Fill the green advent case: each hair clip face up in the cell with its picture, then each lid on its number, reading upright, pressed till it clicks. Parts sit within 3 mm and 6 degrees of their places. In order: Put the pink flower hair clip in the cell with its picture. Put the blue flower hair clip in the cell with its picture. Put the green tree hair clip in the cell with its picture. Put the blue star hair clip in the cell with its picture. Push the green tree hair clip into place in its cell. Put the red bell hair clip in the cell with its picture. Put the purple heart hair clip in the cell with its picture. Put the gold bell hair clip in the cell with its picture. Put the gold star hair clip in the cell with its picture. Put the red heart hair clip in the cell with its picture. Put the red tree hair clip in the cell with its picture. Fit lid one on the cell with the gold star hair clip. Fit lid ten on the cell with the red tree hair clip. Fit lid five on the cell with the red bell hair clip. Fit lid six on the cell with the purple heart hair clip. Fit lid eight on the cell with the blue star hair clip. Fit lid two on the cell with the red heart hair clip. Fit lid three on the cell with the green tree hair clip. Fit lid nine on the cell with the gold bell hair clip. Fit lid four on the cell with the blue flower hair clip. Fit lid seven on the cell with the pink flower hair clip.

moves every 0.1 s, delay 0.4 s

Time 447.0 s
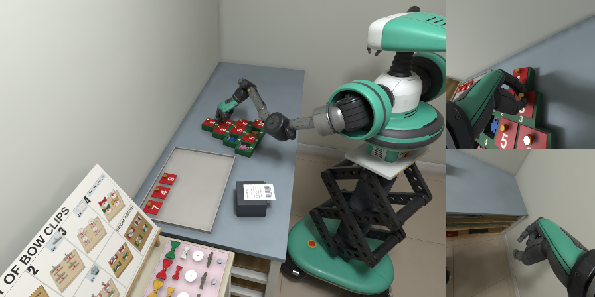C540 R682646604500600500443500582010t515529624i515565626m506544574r490540566l478539559e740667565 L499720567496600501599504513009t515464623i524441626m507439625r490458560l479460554e553676488

L498497500500500500500
L499495500t501496500i499501500m499502500r500500501l500500501
L500495499
hold
L500498500
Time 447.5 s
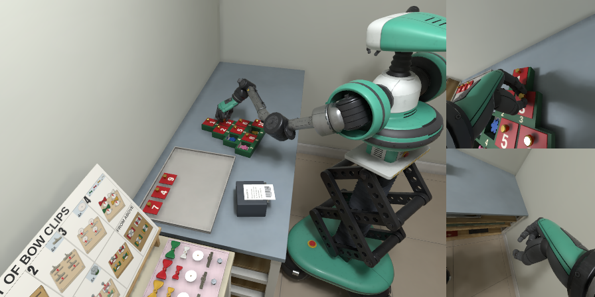C540 R682647604500600500443500582010t515529624i515565626m506544574r490540566l478539559e740667565 L499720567497600501599502513010t515465624i524442625m507440625r490458560l479460554e553675488

hold
Lt500496498
Lt500499500i500501500m500501500
Lt500501500i500499500m500499500
Lt500501500i500498500m500498500
Lt500502500i500497500m500497500
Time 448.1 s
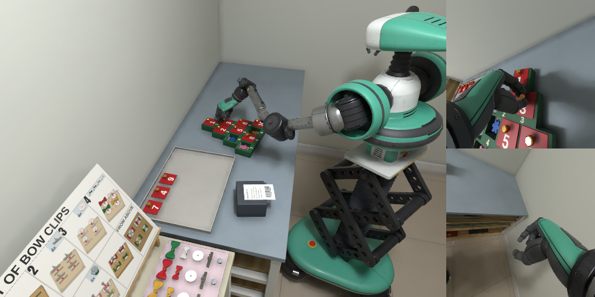C540 R682646604500600500443500582010t515529624i515565626m506544574r490540566l478539559e740667565 L499719567497600501599503513010t515466624i523441626m506440626r490458561l478460555e553675488

Lt500502500i500497500m500497500
Lt500505500i500494500m500495500r500500501l500500501
Lt500505500r500500502l500500502
hold
Lr500500502l500500502
Lr500500502
Ll500500502
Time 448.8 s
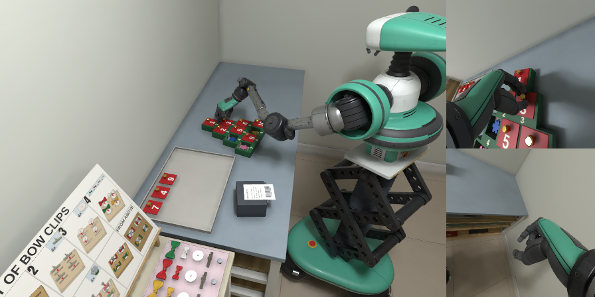C540 R682646604500600500443500582010t515529624i515565626m506544574r490540566l478539559e740667565 L499718567497600501599503513018t515469625i523437626m506436626r490458561l478460555e552675488

L500499500r500500502
L500497500r500501501
L500494500r500501501l501501501
L500491499r500501501
L500489499
L500492499
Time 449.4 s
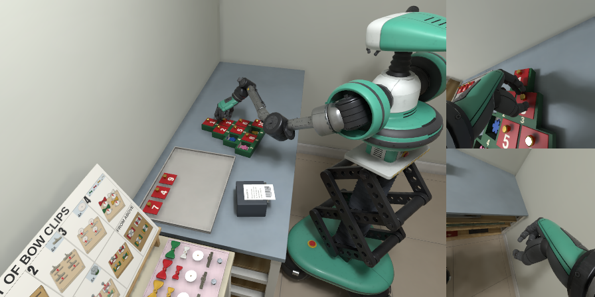C540 R682646604500600500443500582010t515529624i515565626m506544574r490540566l478539559e740667565 L499718567497600501599503513025t515473625i523433626m506434626r490459565l478460559e552675488

L500497500
hold
hold
L499496498
L497492495500501500500
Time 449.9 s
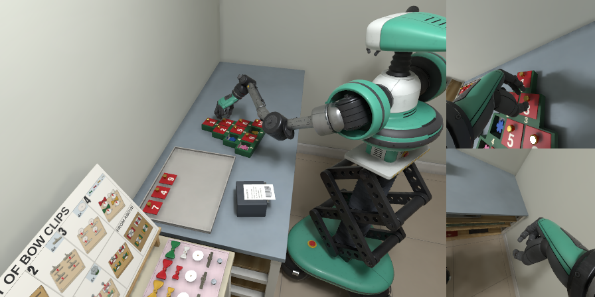C540 R682646604500600500443500582010t515529624i515565626m506544574r490540566l478539559e740667565 L499714567497600501599503513025t515473625i523433626m506434626r490460566l479461560e552674488

L491489486500502500500
L485489476500503499500e486499477
L478491466500504499500e483499467
L474493459500504499500
L472497454500504499500
L471498453500505500500
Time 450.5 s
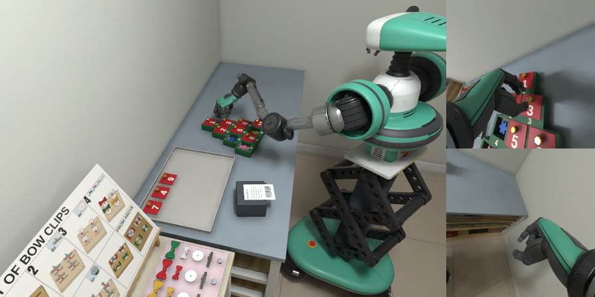C540 R682647604500600500443500582010t515529624i515565626m506544574r490540566l478539559e740667565 L497712564497600501599503512025t515473625i523433626m506434626r490460566l479461560e550674485

L470499454499505500500
L470499454499505499500
L470499454500505499500
L470500453500505499500e494488460
L470500453500505500500e495485463
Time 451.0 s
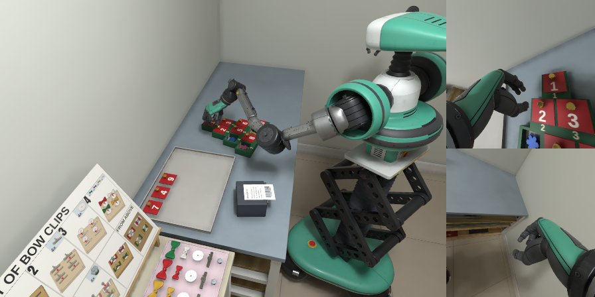C540 R682646604500600500443500582010t515529624i515565626m506544574r490540566l478539559e740667565 L484709543498600501600502504025t515473625i523433626m506434626r490460566l479461560e543675465

L470500453500504500500e497485466
L470499454500504499500
L471500454500505499500
L470500453500505500500
L470500453500505500500
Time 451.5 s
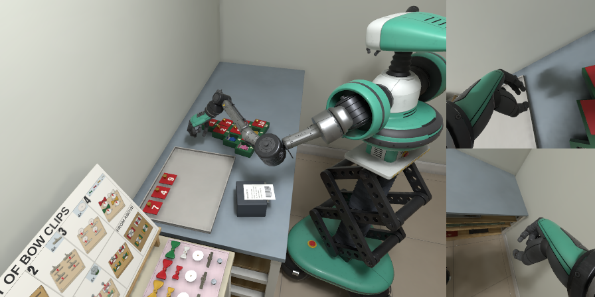C540 R682646604500600500443500582010t515529624i515565626m506544574r490540566l478539559e740667565 L468709519499600500600501495025t515473625i523433626m506434626r490460566l479461560e539670445

L470501454500505500500
L471503454500504500500
L472505455500504500500
L473508458500504500500
L478512467500504500500
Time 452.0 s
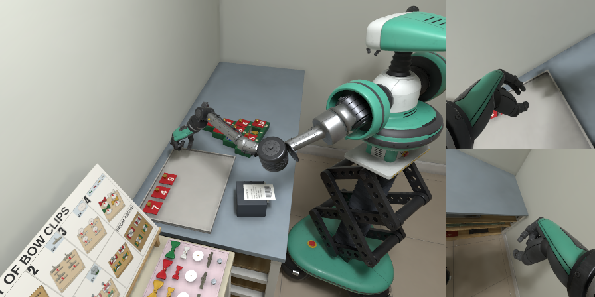C540 R682646604500600500443500582010t515529624i515565626m506544574r490540566l478539559e740667565 L453709495500600500599500486025t515473625i523433626m506434626r490460566l479461560e539662432

L485516478500503500500
L493515489
L498511496
L500506499
hold
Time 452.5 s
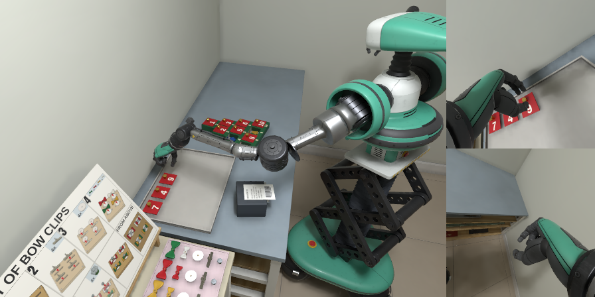C540 R682646604500600500443500582010t515529624i515565626m506544574r490540566l478539559e740667565 L439712473501600501598499478025t515473625i523433626m506434626r490460566l479461560e538660430

hold
hold
L499505500499501500500
L498511500
L498514500
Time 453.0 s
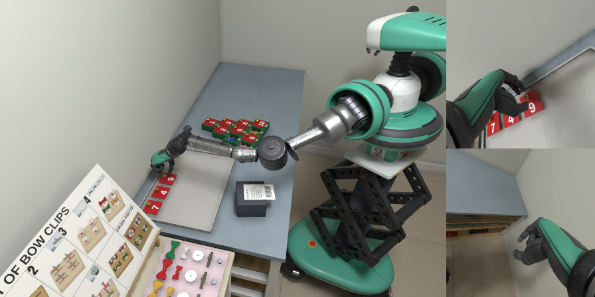C540 R682646604500600500443500582010t515529624i515565626m506544574r490540566l478539559e740667565 L437717470501600501597500477025t515473625i523433626m506434626r490460566l479461560e538662432

L497513499
L499510499
L500506499
L500502500
hold
hold
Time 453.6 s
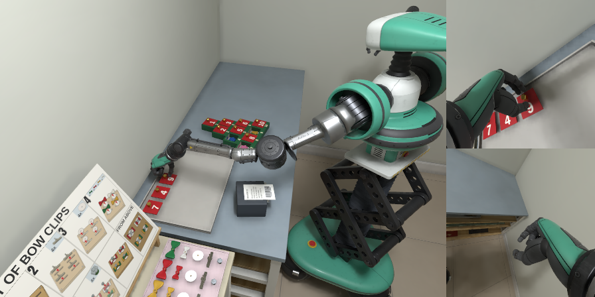C540 R682646604500600500443500582010t515529624i515565626m506544574r490540566l478539559e740667565 L436722470501600500597499476025t515473625i523433626m506434626r490460566l479461560e538663436

Lt500496500i500504500m500504500
Lt500494500i500507500m500506500
Lt500494500
Lt500494499i500506499m500506499
Lm500503499
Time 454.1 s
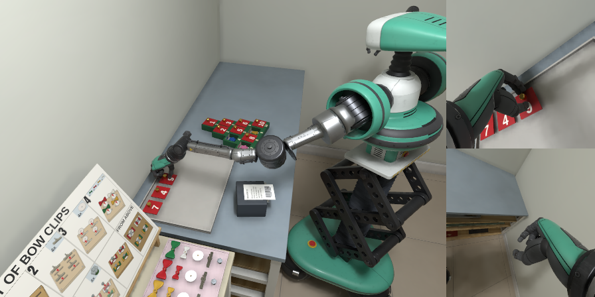C540 R682646604500600500443500582010t515529624i515565626m506544574r490540566l478539559e740667565 L436724470501600500597499476024t515473625i523434626m506434626r490460566l479461560e538664437

Lt500492497i500505498m500504498r500500498l500500498
Lt501488496i499506498m500505498r500500497l501500497
hold
Lt501490497m500505498r500500497l501499497
Lr500500497
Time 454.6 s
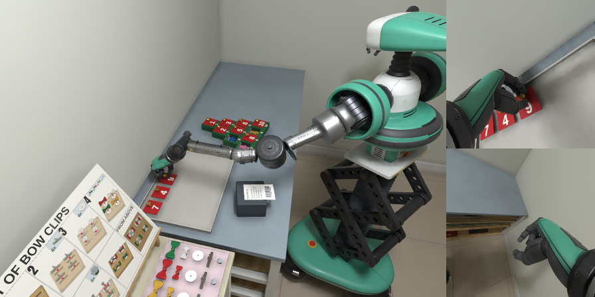C540 R682646604500600500443500582010t515529624i515565626m506544574r490540566l478539559e740667565 L436724470501600500597499476010t515466624i524441625m506441625r490460566l479461560e538664437

Lt501494498i499503499m500503498l500500498
Lr500500497l500500498
Ll500500498
Lm500503499r500499497l500499498
L500498500
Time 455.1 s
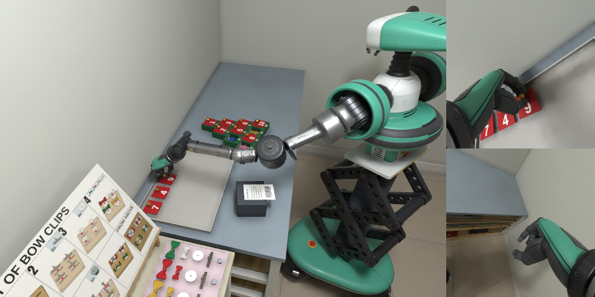C540 R682646604500600500443500582010t515529624i515565626m506544574r490540566l478539559e740667565 L436724470501600500597499476008t515465624i524442625m506441625r490460561l479460555e538664437

L500495500
L500488500r499499499l500499499
L501481500
L502474501
L505470504500501500500
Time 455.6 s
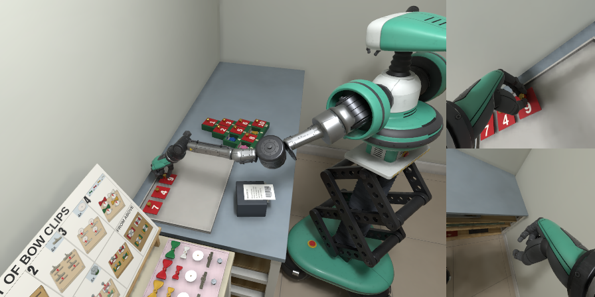C540 R682646604500600500443500582010t515529624i515565626m506544574r490540566l478539559e740667565 L436724470501600500597499476009t515465624i523442625m506441625r490459558l479460553e538664436

L516472512
L529477522500502500500m500504499r500499499e504483472
L538484530t501492498i499504499l500500499
L542490533500502499500t501491497i499505498m500505498
L544495535500502499500t501490497
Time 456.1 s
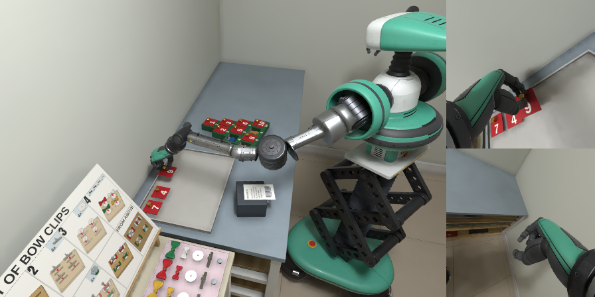C540 R682646604500600500443500582010t515529624i515565626m506544574r490540566l478539559e740667565 L437712471500600500597500475009t515465624i523442625m506441625r490458557l478459552e538661432

L544498535500502499500
L544499535500502499500
L544500535500502499500
L544500535500502499500
L543500535501502499500
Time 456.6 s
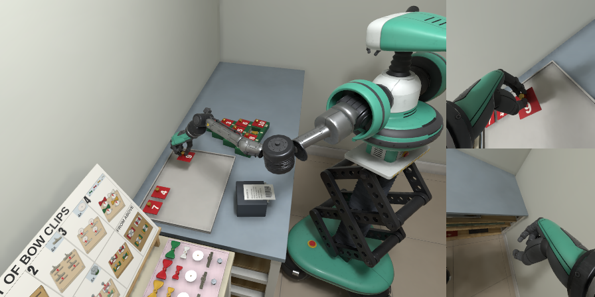C540 R682646604500600500443500582010t515529624i515565626m506544574r490540566l478539559e740667565 L457706487499600499596501472008t515465624i523442625m506441625r490458556l478459551e540652420

L543499535501502499500
L543499535500502500500
L543499535500502500500
L543500535500502500500
L543500535500503500500
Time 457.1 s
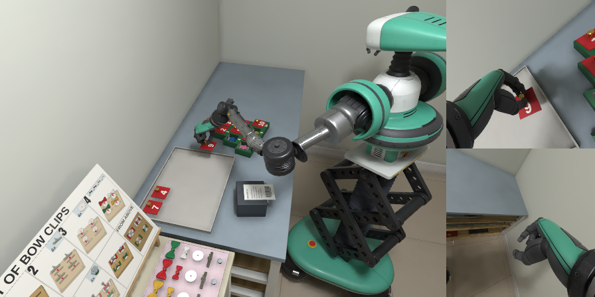C540 R682646604500600500443500582010t515529624i515565626m506544574r490540566l478539559e740667565 L480706506500600500595500469008t515465624i523442625m506441625r490458556l478459551e541654420

L543500535
L543499535500502499500e501521530
L543500535500502499500e502519533
L542501535500502500500
L542503534500502500500
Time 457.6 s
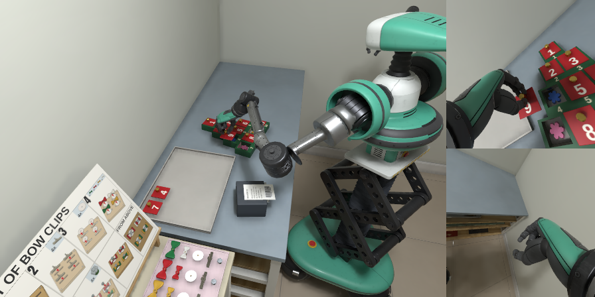C540 R682646604500600500443500582010t515529624i515565626m506544574r490540566l478539559e740667565 L502705524499600500594501466008t515465624i523442625m506441625r490458556l478459551e541667430

L541506533500502500500
L537510530500502500500
L526517521
L514521511
L505519503500501500500
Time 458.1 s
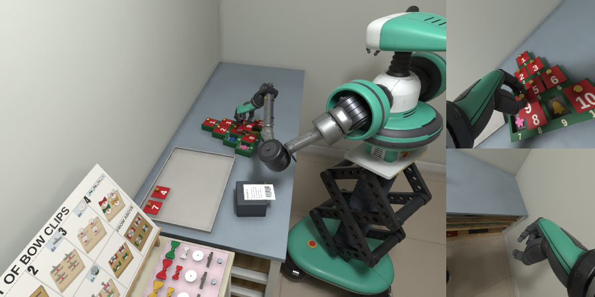C540 R682646604500600500443500582010t515529624i515565626m506544574r490540566l478539559e740667565 L524706542500600499593500463008t515465624i523442625m506441625r490458556l478459551e544678448

L501513500
L500507500
hold
hold
hold
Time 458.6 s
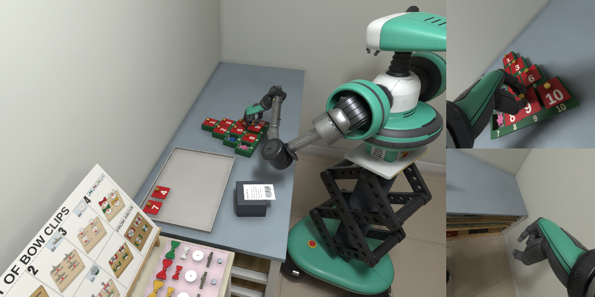C540 R682646604500600500443500582010t515529624i515565626m506544574r490540566l478539559e740667565 L534715550499600499592500461008t515465624i523442625m506441625r490458556l478459551e548684457

L500501499t501492498i500504499
L499503499499500500500t501494498i500503499m499504498
L499504500498500501500t501495499
L500504501i499502500m500503499l501500501
L500503500t501496499m500502499r500500501
L500503499r500500502l501500502
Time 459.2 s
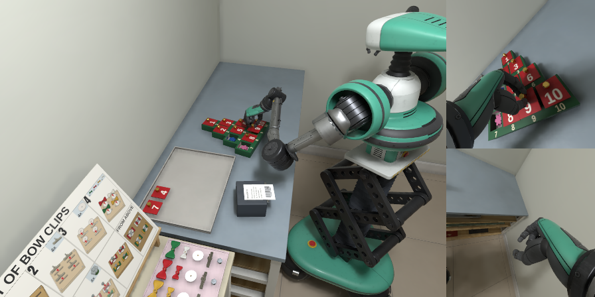C540 R682646604500600500443500582010t515529624i515565626m506544574r490540566l478539559e740667565 L534717550499600499592500461008t515465624i524442625m506441625r490458556l478459551e549684456

hold
L500501500t500497499i500502499m500502499r500501502l500501502
L500501500
Lr500501501
L500501500r500500501
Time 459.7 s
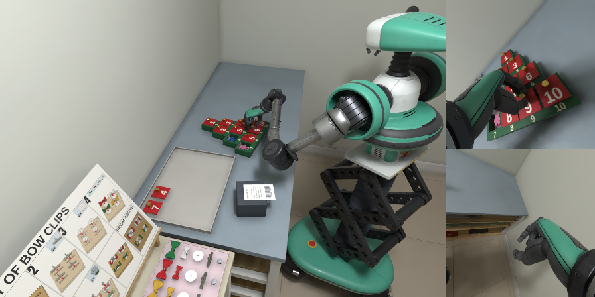C540 R682646604500600500443500582010t515529624i515565626m506544574r490540566l478539559e740667565 L534719550498600497592500461009t516465624i524442626m506441625r490458558l479459552e549685457

L500501500i499501500l501500501
L501504499499500500500
L501508498
L502511497498500499500
L502514497
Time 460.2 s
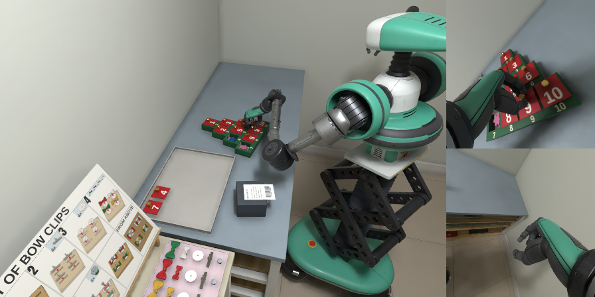C540 R682646604500600500443500582010t515529624i515565626m506544574r490540566l478539559e740667565 L533719550498600497592500461009t515466624i524442625m506441625r490459560l478460554e549685457

L502514497
Lm500501500
hold
L502513497
L501507498498500499500e498498500
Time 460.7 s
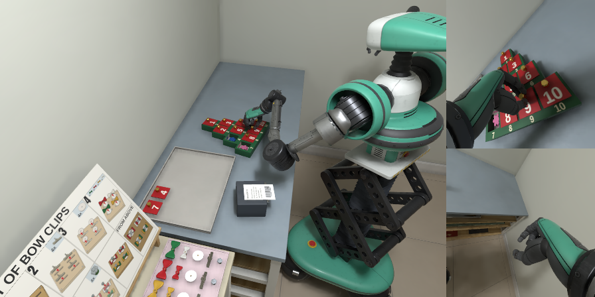C540 R682646604500600500443500582010t515529624i515565626m506544574r490540566l478539559e740667565 L533720550498600498592501461009t515465624i523442625m506441625r490458560l479460555e550685457

L500500499499500499500
L500497500
L500494500
hold
hold
hold
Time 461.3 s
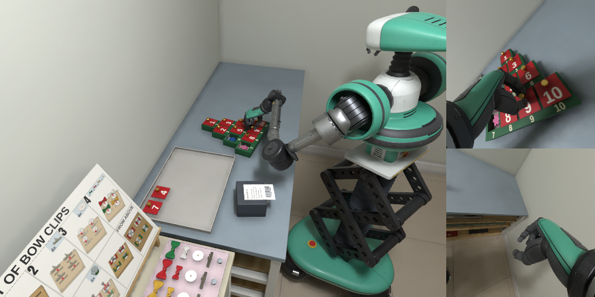C540 R682647604500600500443500582010t515529624i515565626m506544574r490540566l478539559e740667565 L534720550498600497592500461010t516465624i524441626m506441625r490458560l479460555e549684456

hold
Lt500499500i500501500m500501500
Lt500499500i500499500m500499500
Lt500501500
Lt500502500i500498500m500498500
Lt500503500i500498500m500498500
Lt500503500i500497500m500497500
Lt500504500i500494500m500495500r500500502l500500502
Lt500504500r500502503l500501503
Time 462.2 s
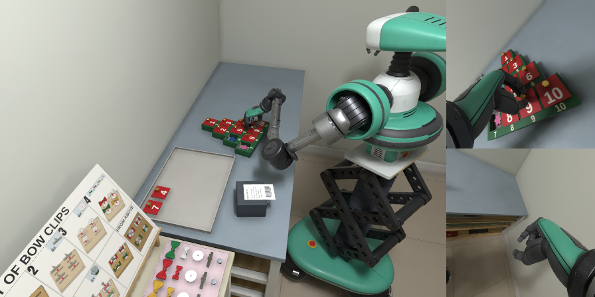C540 R682646604500600500443500582010t515529624i515565626m506544574r490540566l478539559e740667565 L534718550499600497592500461012t516466624i524440626m506439626r490458560l479460555e549684457

Lr500501504
Li500500499r500501503l500501503
L500498500r500500502
L500496500r500500502
L500493500
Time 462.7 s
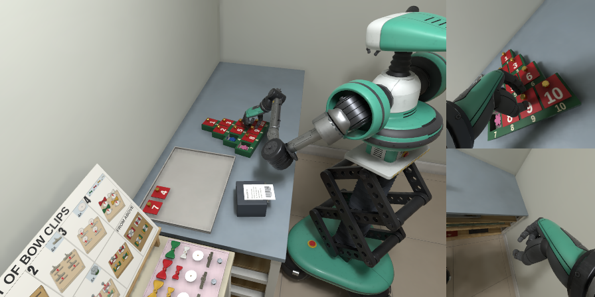C540 R682646604500600500443500582010t515529624i515565626m506544574r490540566l478539559e740667565 L534718550499600497592500461023t515471624i524433626m506434626r490460563l478460557e549684457

L500489500
L500490500
L500494500
hold
hold
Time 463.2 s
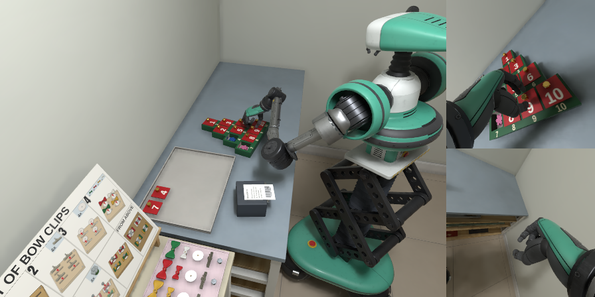C540 R682646604500600500443500582010t515529624i515565626m506544574r490540566l478539559e740667565 L534716550499600497592500461024t515472624i524434625m506433626r490460566l478461559e548684457

hold
L500496500
L500492500
L500484500
L500478500
L500475500
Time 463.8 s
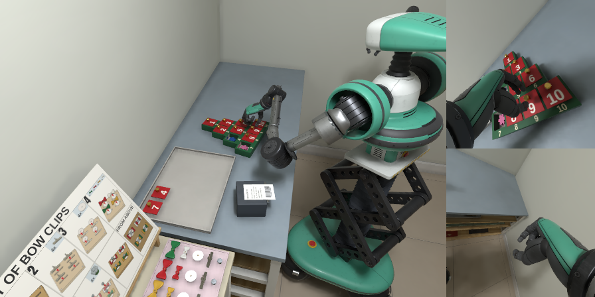C540 R682646604500600500443500582010t515529624i515565626m506544574r490540566l478539559e740667565 L534714550499600497592500461024t515472624i524434625m506433626r490460566l478461559e548683458

L500476500
L500482500
L500489500
L500495499
L500498499
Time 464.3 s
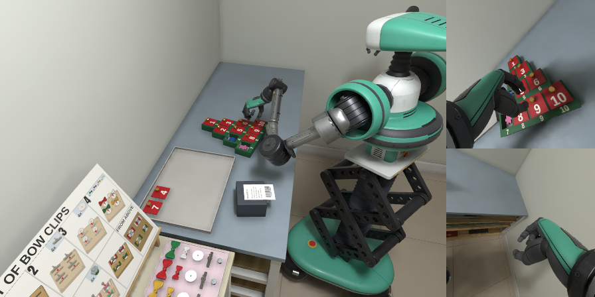C540 R682646604500600500443500582010t515529624i515565626m506544574r490540566l478539559e740667565 L534704550499600497592500461024t515472624i524434625m506433626r490460566l478461559e547682460

L500500500500500501500
hold
hold
hold
B497503500
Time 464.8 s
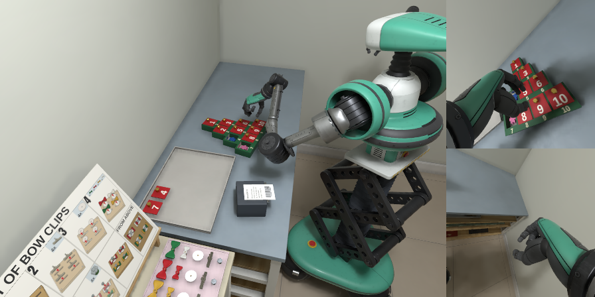C540 R682646604500600500443500582010t515529624i515565626m506544574r490540566l478539559e740667565 L534700550499600497592500461024t515472624i524434625m506433626r490460566l478461559e546680461

B492509500
L500499498 B486517500
B481523500
B477528500
B473533499
B469537499
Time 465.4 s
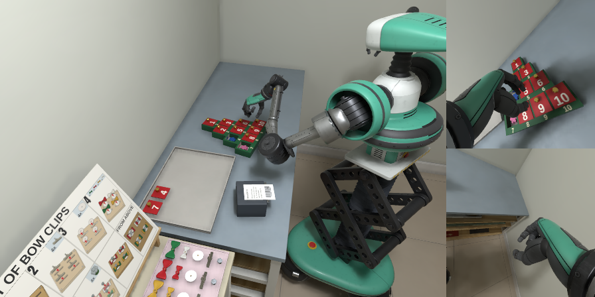C540 R681647602500600500443500582010t515529624i515565626m506544574r490540566l478539559e739667563 L533700547498600497592501461024t515472624i524434625m506433626r490460566l478461559e545680459

B466540500
B465542500
B464543499
B465543499
B466541500
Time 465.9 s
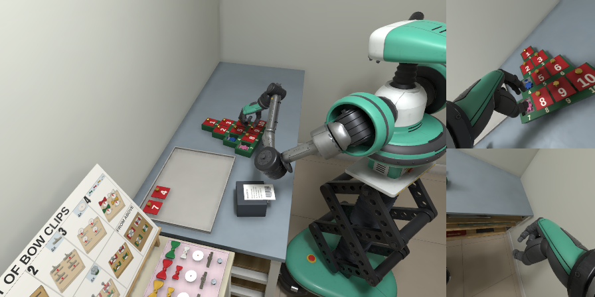C540 R676647581500600500443500582010t515529624i515565626m506544574r490540566l478539559e734667544 L527700526498600497592501461024t515472624i524434625m506433626r490460566l478461559e540680440

B469538500
B472533500
B476529499
B480523500
B486517500
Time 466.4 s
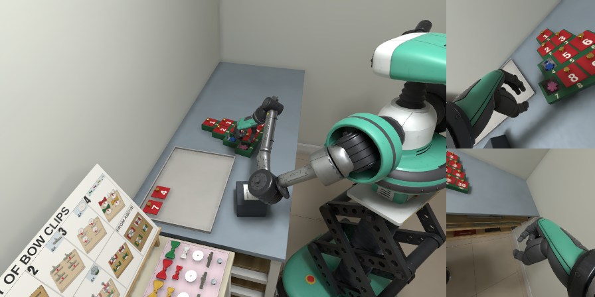C540 R668646553500600500443500582010t515529624i515565626m506544574r490540566l478539559e727667516 L520700499498600497592501461024t515472624i524434625m506433626r490460566l478461559e533680413

B492510500
hold
hold
hold
hold
